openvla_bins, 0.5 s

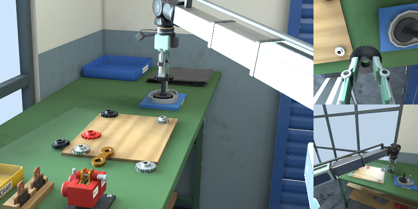R 25 -115 1649, -2 96 29, 31 -27 91, 28. Base. Camera 1350, 2 -96 -29

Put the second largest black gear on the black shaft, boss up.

130 102 207 128 128 128 49 128 128 128
